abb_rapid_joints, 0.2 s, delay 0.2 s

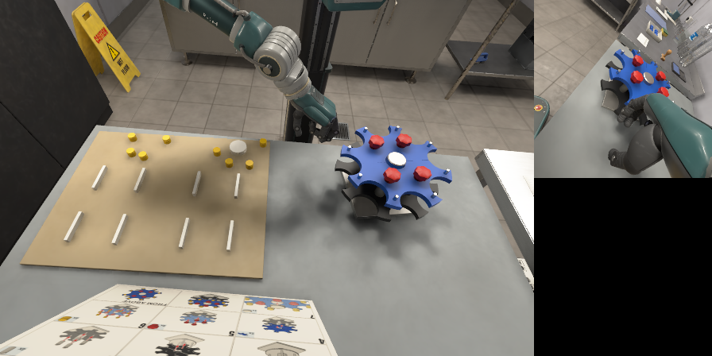R joints 108 71 -134 130 89 -33 -20, 365 -151 154, -1 -4 -100, 32 95 -5, 43, tips 15 17 124, 24 76 125, 6 76 125, -10 40 66, -22 39 59. Torso joints 824. Base. Camera 808 -357 611, -58 13 -81, 17 98 4
MoveAbsJ [107.8,71.3,-133.6,129.9,88.7,-32.9,-20.4], vmax, fine, tool0;
g_MoveTo 43.5;
Set_thumb [14.8,17.5,123.9];
Set_index [23.7,75.9,125.1];
Set_middle [6.4,76.0,125.0];
Set_ring [-9.8,39.8,65.8];
Set_little [-21.5,39.2,59.1];
Set_torso [823.6];
Set_base [0.0,0.0,0.0];

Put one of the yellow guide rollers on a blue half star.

MoveAbsJ [94.9,73.7,-122.2,117.8,115.5,-49.9,-76.0], vmax, fine, tool0;
g_MoveTo 43.3;
Set_thumb [14.7,17.8,123.9];
Set_index [24.2,75.9,125.1];
Set_middle [6.6,76.4,125.0];
Set_ring [-9.8,39.7,65.8];
Set_little [-21.1,39.1,58.6];
Set_base [0.0,-0.1,0.0];
